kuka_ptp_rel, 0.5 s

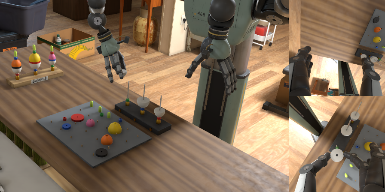R joints 108 73 -121 119 -64 25 115, 380 -269 189, -19 45 -87, 92 39 0, 30, tips 0 -24 145, 23 87 141, 0 23 146, -23 88 140. L joints 132 31 -125 104 -71 32 -113, 527 189 346, 0 0 -100, 0 -100 0, 126, tips 0 76 145, 23 -74 147, 0 -74 147, -23 -74 147. Torso joints 799. Base. Camera 1559 603 844, -75 -47 -46, -57 82 8

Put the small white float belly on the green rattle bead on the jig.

R: PTP_REL {A1 -2.09, A2 0.20, A3 0.61, A4 3.45, A5 3.34, A6 -2.94, A7 2.76}
R: GRIP(15.4)
